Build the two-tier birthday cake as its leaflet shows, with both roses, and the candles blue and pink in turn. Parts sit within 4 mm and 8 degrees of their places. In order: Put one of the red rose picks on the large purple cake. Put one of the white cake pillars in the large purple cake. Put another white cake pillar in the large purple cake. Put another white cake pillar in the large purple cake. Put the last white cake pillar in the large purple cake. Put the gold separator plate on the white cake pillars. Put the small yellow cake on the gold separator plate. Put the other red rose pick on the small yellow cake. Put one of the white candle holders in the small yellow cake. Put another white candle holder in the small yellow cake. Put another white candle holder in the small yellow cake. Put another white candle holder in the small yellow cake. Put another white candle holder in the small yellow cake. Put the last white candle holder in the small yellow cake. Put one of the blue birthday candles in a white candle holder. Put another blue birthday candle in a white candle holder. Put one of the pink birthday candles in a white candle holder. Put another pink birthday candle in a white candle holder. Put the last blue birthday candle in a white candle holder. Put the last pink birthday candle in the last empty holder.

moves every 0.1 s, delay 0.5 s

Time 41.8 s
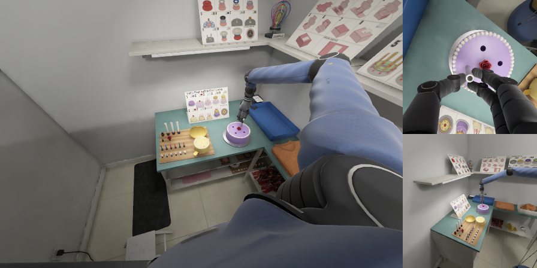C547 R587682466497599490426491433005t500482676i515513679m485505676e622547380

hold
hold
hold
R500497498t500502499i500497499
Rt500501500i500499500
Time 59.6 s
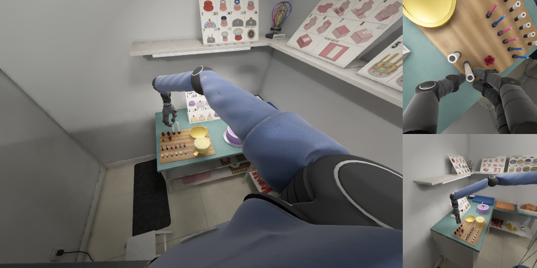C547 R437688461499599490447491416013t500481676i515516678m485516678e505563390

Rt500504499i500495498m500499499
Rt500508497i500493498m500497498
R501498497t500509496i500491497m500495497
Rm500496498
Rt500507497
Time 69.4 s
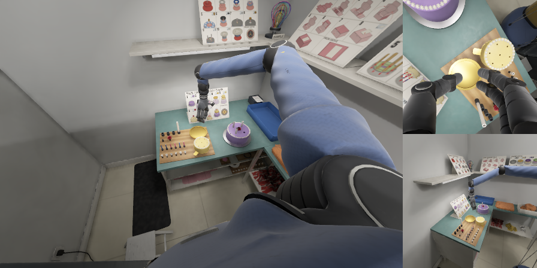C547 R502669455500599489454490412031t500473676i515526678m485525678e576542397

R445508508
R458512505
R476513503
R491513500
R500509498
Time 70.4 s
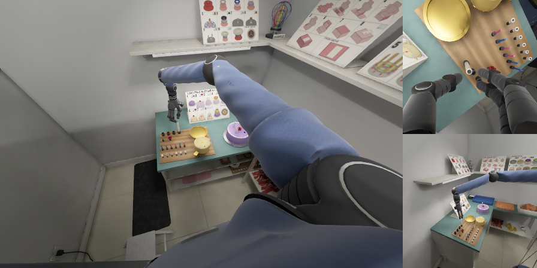C547 R449677464500599489454490412031t500473676i515526678m485525678e518554395

R501499498
hold
hold
hold
R500509497t500504500i500495500m500495500
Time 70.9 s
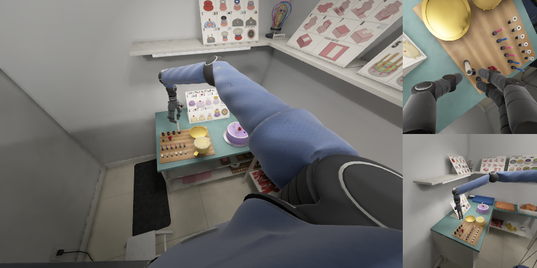C547 R448678464500599489454491412031t500473676i515526678m485525678e518555395

R500519497t500505500i500494500
R500522497500500499500m500494500
R499516497t500505500i500494500m500494500
R500507497t500505500i500494500m500494500
Rt500505500i500494500m500494500
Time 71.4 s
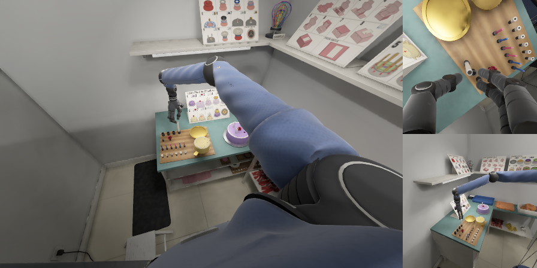C547 R449678464500599489454491412031t500473676i515526678m485525678e518555395

R501498498t500505500i500494500m500494500
Rt500505500i500494500m500494500
Rt500499500i500499500m500494500
Rt500499500m500494500
Rt500504499i500495498m500498499
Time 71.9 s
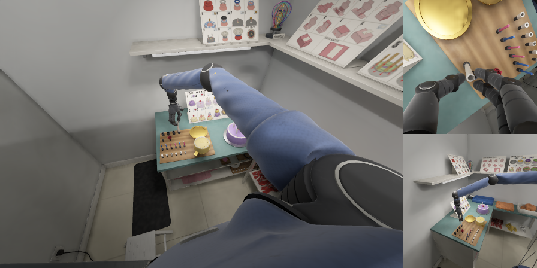C547 R449687463501599489454491412016t500480676i515518678m485517678e515561394

Rt500509497i500493497m500497497
Rt500511496i500491497m500496497
Rt500509497m500497498
Ri500490496
Rt500507497
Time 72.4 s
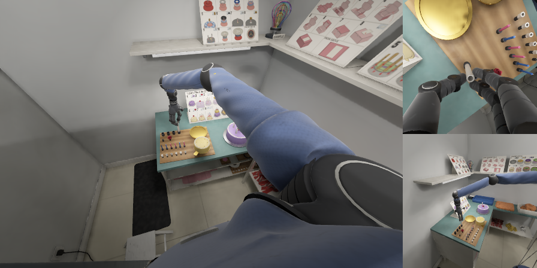C547 R449687464501599489454491412007t500482677i515514679m485509679e515561394

Ri500489496
R500497498
R500489498
R501478498
R504467497
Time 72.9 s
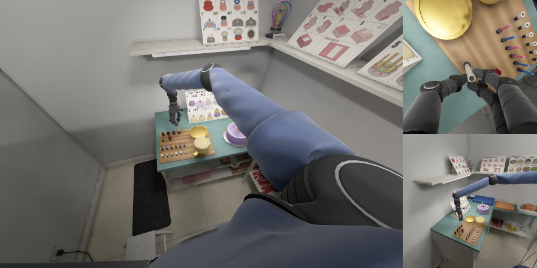C547 R449687464501599489454491412001t500486676i515514679m485505676e515561394

R509460497
R524457495
R541458494e546470509
R556463492
R562468491
R565474490
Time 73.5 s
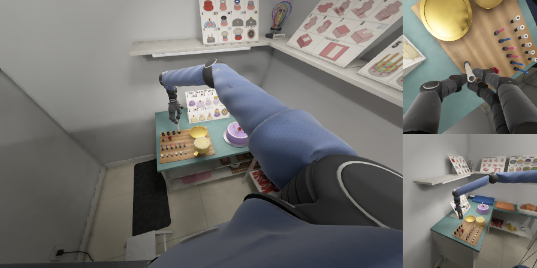C547 R450678463501599490454491412001t500486676i515514679m485505676e522553396

R565478490
R565481491
R566482490e556490492
R566485490e555490489
R568486490e553492487
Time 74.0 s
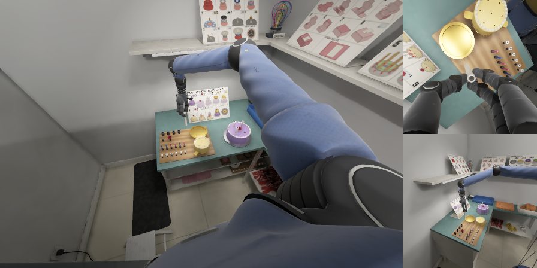C547 R471660461500600491454492412001t500486676i515514679m485505676e548539399

R569489490e552497485
R566489491e550498483
R568492491e550501481
R567493490e547502480
R568495490e546503478
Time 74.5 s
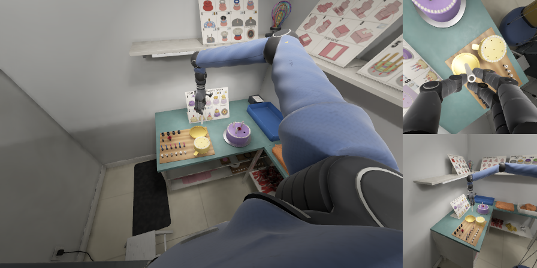C547 R504652457500600490454491412001t500486676i515514679m485505676e581532395

R567497490e542504478
R567501490e542507476
R567504490e539509476
R565510491e535511477
R558515491e529512480
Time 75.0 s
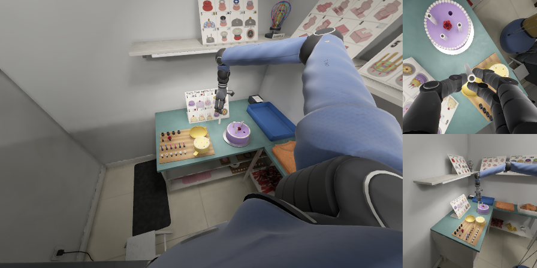C547 R540648453500599490454491412001t500486676i515514679m485505676e610531385

R547523493e520513486
R532526495e510511493
R515524496
R505518498
R499509498
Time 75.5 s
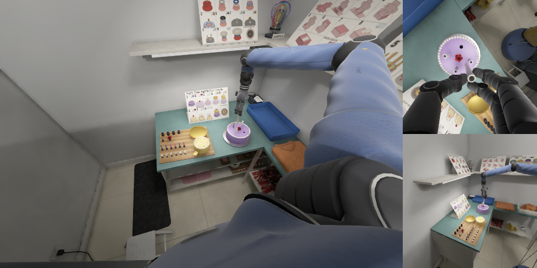C547 R577651449500599490454491412001t500486676i515514679m485505676e636535369

hold
hold
R500497499
R500498499
R500500499
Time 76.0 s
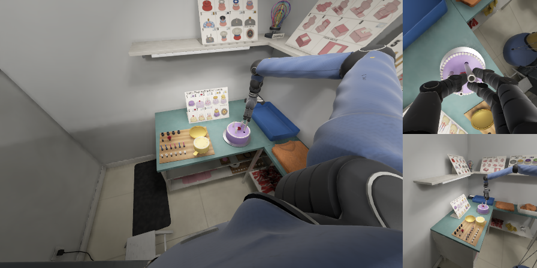C547 R589663447501599489454491412001t500486676i515514679m485505676e639539367

R500502499499500501500
R499503500498500501500
R499503499
R499503499
R500503498
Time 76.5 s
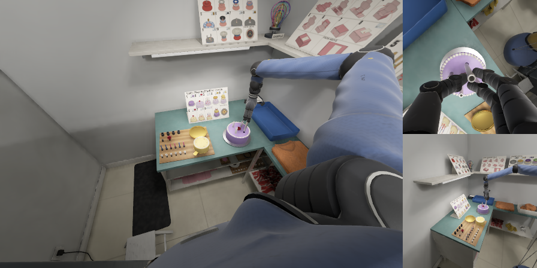C547 R589663447501599489454491412001t500486676i515514679m485505676e639539367

R500503498
R500503498
R499503498
R499503498
R499503498
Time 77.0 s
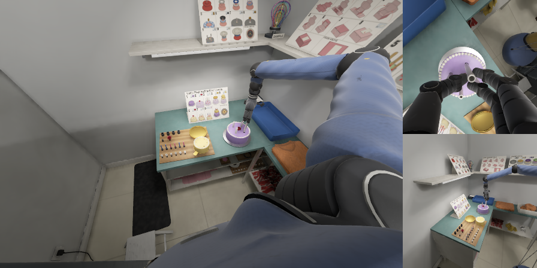C547 R589665447500599487454489412001t500486676i515514679m485505676e637540368

R500502499
R500501499
R499499498
hold
hold
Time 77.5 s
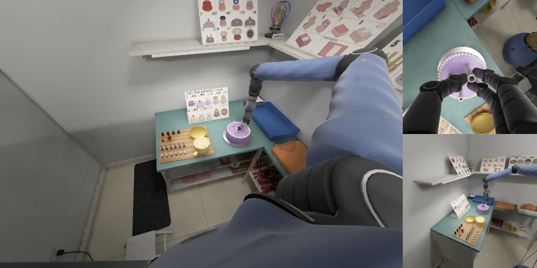C547 R589668447500599487454489412001t500486676i515514679m485505676e637541369

R500503498t500505498
R500509498t500504498i500490496m500501500
R500513498t500503499i500491497m500501501
R499515499m500502501
R499517498500500500500i500492497
